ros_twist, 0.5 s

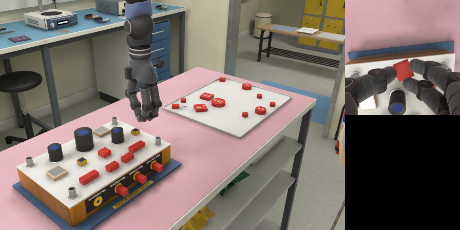R 742 -66 142, 1 1 -100, -98 22 0, 13, tips 0 -20 175, 15 19 178, -15 11 176. Base. Camera 108 608 616, 54 -70 -46, -79 -61 0

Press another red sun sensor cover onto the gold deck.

twist: {linear: {x: 0.009, y: 0.036, z: -0.038}, angular: {x: 0.00, y: 0.00, z: 0.00}}
gripper: {position: 0.000}
thumb: {thumb_x: 0.000, thumb_y: 0.000, thumb_z: 0.000}
index: {index_x: 0.000, index_y: -0.002, index_z: 0.000}
middle: {middle_x: 0.000, middle_y: 0.000, middle_z: 0.000}
cmd_vel: {linear: {x: 0.000, y: 0.000}, angular: {z: 0.000}}
